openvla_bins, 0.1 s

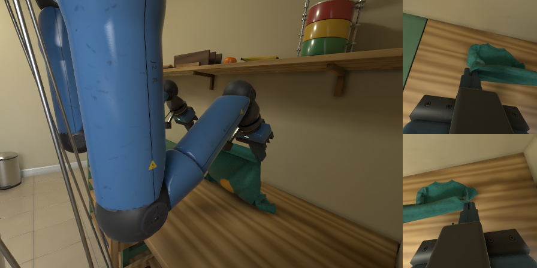R 182 65 577, 42 70 58, 66 21 -72, 2. L -27 0 799, 42 70 58, 66 20 -73, 4. Base. Camera 397, 8 -98 -21

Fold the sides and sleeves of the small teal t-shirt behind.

121 136 123 122 126 135 8 121 136 123 122 126 135 16 128 128 128
